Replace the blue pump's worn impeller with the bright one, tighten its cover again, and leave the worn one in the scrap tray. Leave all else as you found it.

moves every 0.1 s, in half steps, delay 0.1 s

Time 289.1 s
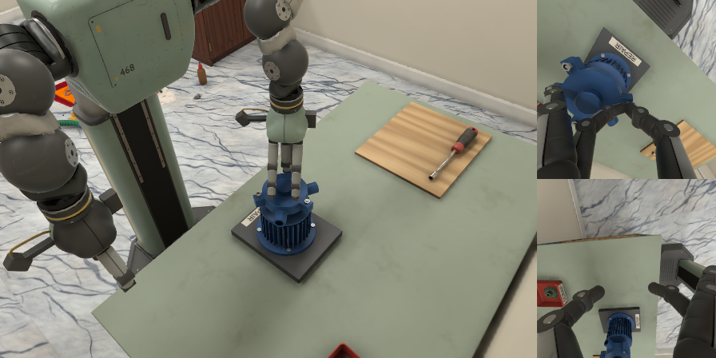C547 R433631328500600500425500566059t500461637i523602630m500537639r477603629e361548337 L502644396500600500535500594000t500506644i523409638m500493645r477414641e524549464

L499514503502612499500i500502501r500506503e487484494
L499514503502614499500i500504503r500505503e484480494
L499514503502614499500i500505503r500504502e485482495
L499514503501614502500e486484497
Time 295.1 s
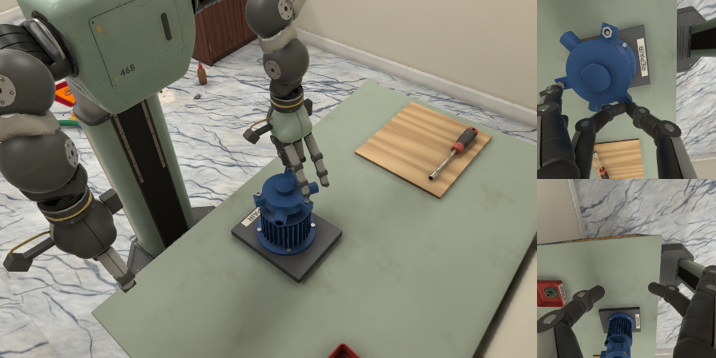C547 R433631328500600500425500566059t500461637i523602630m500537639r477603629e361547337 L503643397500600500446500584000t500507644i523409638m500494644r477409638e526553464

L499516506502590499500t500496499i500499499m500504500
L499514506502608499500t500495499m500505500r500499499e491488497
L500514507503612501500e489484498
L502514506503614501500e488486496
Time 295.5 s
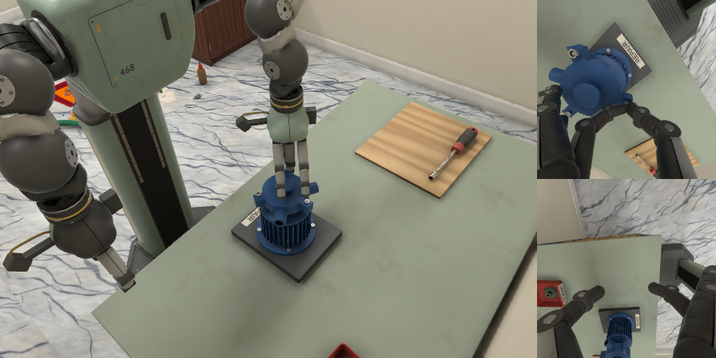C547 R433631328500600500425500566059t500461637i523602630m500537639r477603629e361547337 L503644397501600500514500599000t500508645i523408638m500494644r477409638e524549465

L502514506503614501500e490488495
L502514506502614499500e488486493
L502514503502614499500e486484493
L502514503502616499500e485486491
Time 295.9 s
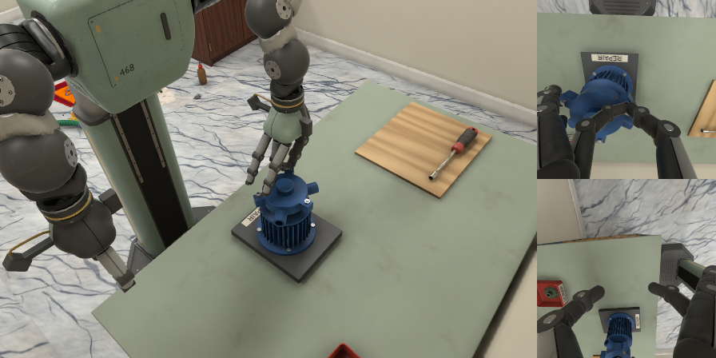C547 R433631328500600500425500566059t500461637i523602630m500537639r477603629e361547337 L503644397500600500583500556000t500508645i523408637m500495644r477408637e522545465

L502514503502616499500t500494498e485486491
L502514503502612499500m500505499e485484491
L502514503502614499500t500493497i500501501m500506499r500501501e482484490
L501514502502614499500t500492497i500503502m500508498r500503502e481484489
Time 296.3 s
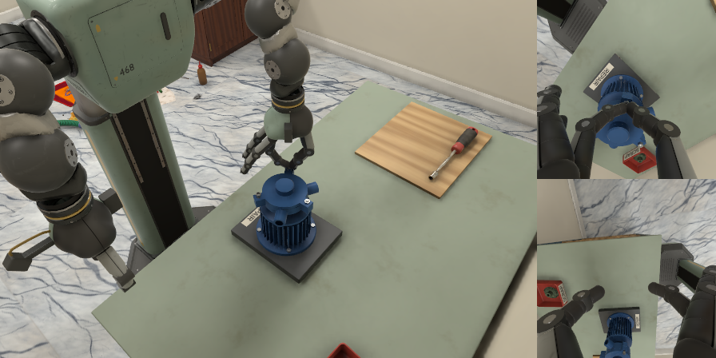C547 R433631328500600500425500566059t500461637i523602630m500537639r477603629e361547337 L503644396500600500594500466000t500507645i523408638m500494644r477408637e518540464

L501514502502612499500t500492496i500504503m500509497r500504503e481486489
L501512502502614499500t500491496i500505503m500510497r500505503e479484490
L501512502502614499500i500504503m500512496r500505503e479484490
L501512502502614499500t500490495i500504502m500513495r500505503e493498493
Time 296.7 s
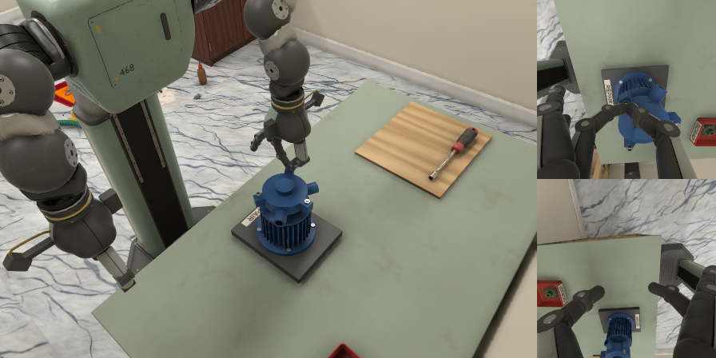C547 R433631328500600500425500566059t500461637i523602630m500537639r477603629e361547337 L502644396500600501548500412000t500507644i523413641m500494644r477413640e513535463

L501512502499614498500t500489495i500504502m500514495r500505503e498502494
L501512502500614500500m500515494r500505502e504506495
L501512502502614499500t500489495i500504502m500516494r500504502e500504493
L501512502500614500500i500504502r500504502e504508495
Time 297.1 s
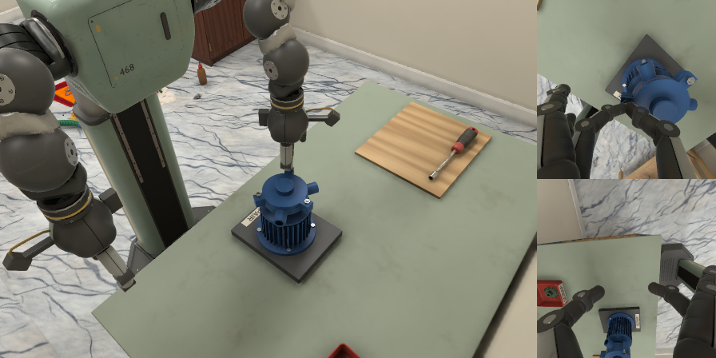C547 R433631328500600500424500566059t500461637i523602630m500537639r477603629e362547337 L502644396500600501467501406000t500506644i523417643m500494644r477419643e512535463

L499512503499614498500i500505502e500504496
L499512503499614498500e498502494
L499512503500614500500r500502501e506510494
L499512503502614499500t500501501i500476484m500494503r500476484e503508493
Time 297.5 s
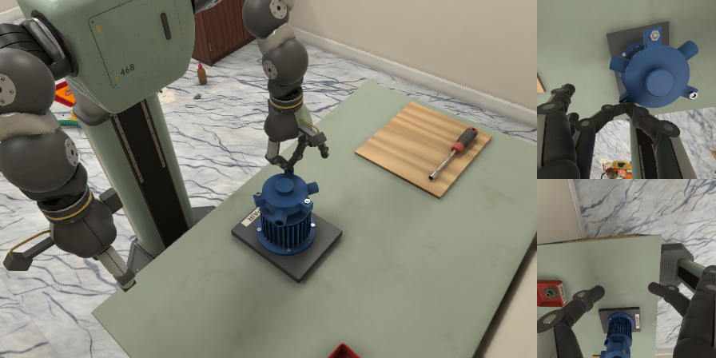C547 R433631328500600500425500566059t500461637i523602630m500537639r477603629e362547337 L502644397500600500405500470000t500506644i523421645m500494644r477421645e512534463

L499512503500616500500t500499500i500476485m500499502r500476485e488496493
L499512503500614500500t500494497i500484490m500506498r500485490
L499512503500606500500t500489494i500503502m500513495r500502502
L499510503500570500500t500488494i500506505m500514494
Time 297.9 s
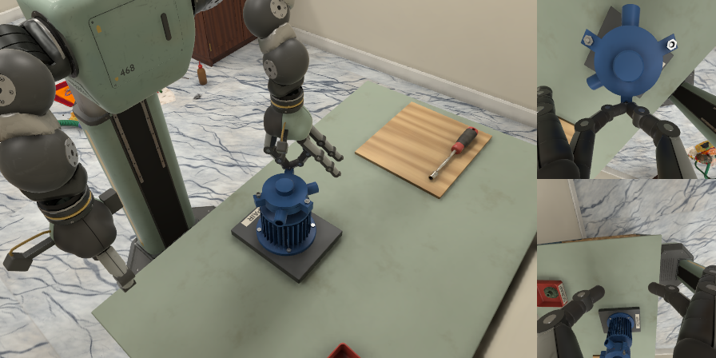C547 R433631328500600500425500566059t500461637i523602630m500537639r477603629e361548337 L502644397501600500408501540000t500507644i523402633m500494643r477404635e509531463

Li500506505m500513495r500505504
L497510502i500507504r500504503
Li500507504
L497508502i500506504r500503502
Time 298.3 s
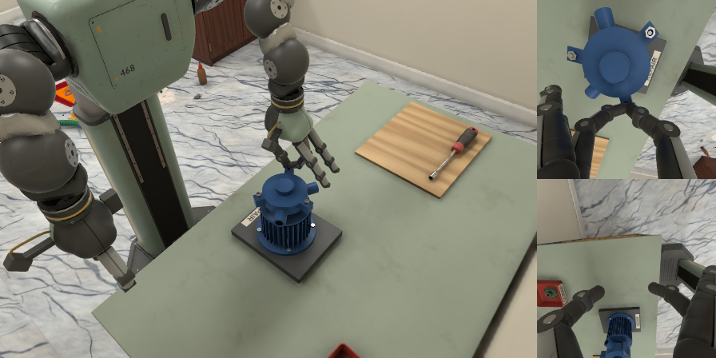C547 R433631328500600500424500566059t500461637i523602630m500537639r477603629e361548337 L502644397501600500413501549000t500506644i523411640m500494643r477409639e508531463

L498496501i500507504
L498484501501496502500i500507504
L501484502500456500500i500504502m500514494r500501501
L499490503500412500500i500503502
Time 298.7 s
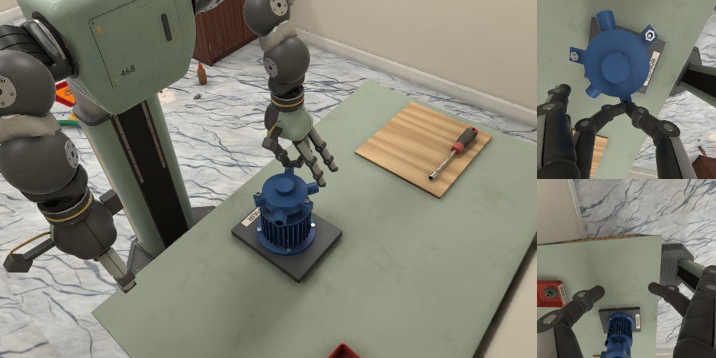C547 R433631327500600500425500566059t500461637i523602630m500537639r477603629e361548337 L502642396500600500407500537000t500506644i523418643m500494644r477411640e508531464

L498498504498394501500i500503501
L499500503498390501500e523522499
L500502504500390500500i500501500r500499499
L499502503500388500500i500502501
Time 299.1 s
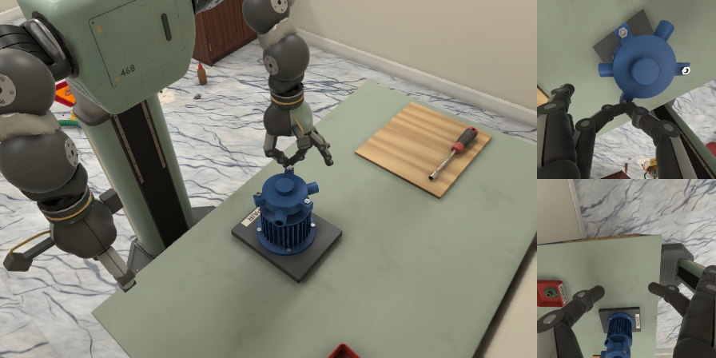C547 R433631328500600500424500566059t500461637i523602630m500537639r477603629e361547337 L502642397500600500409500458000t500506644i523421645m500494644r477413641e514535464

L498500501498388501500t500492496i500505502m500510496r500500499
L499500503498388501500t500499499i500506503m500500501r500501500e518522498
L502500503498390501500t500500499i500498499m500499501r500495497
L501498502500390500500i500491496m500499500r500491494
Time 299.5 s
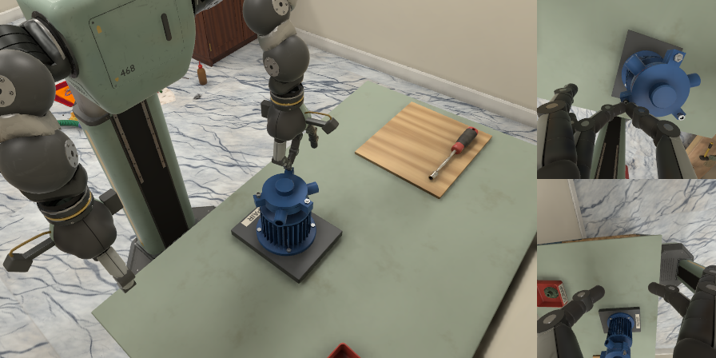C547 R433631328500600500425500566059t500461637i523602630m500537639r477603629e361548337 L503642396500600500470500404000t500507644i523425646m500492645r477418644e518540465

L499500503500390500500t500499499i500488494r500489492
L499500503500390500500t500497498i500489494m500503498r500491493e514522496
L499500503498390501500t500492496i500495497m500511495r500493495
L498500504498390501500t500489495i500501501m500515493r500496497
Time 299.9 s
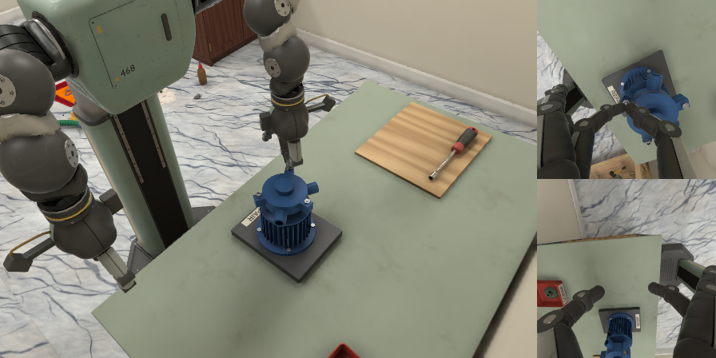C547 R433631328500600500424500566059t500461637i523602630m500537639r477603629e361548337 L503642396500600500551500414000t500507643i523412640m500493644r477410640e522545465

L500500504500390500500t500495498i500507504m500506498r500502501e512522497
L500500504500390500500t500500501i500506503m500499501r500501501e507512496
L499498503498388501500t500501500i500501500r500496498e498500497
L499500503498388501500i500496498r500492495
